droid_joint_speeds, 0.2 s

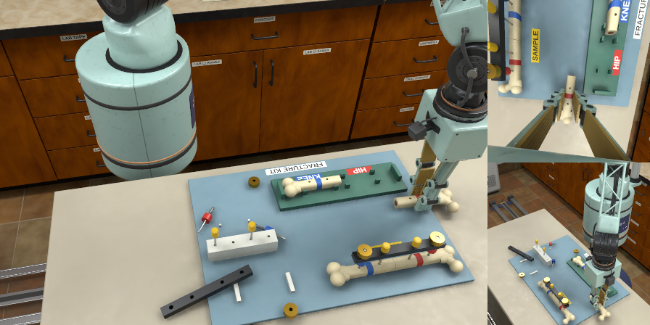R joints 43 43 106 0 31 -41, 579 -519 33, 0 0 -100, 4 100 0, 21. Torso joints 221. Base. Camera 85 -1076 775, 14 69 -71, 98 -18 1

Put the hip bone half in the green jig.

[0.00, -0.03, 0.00, 0.00, 0.03, 0.00, 0.93, 0.000, 0.000, 0.000, 0.00]
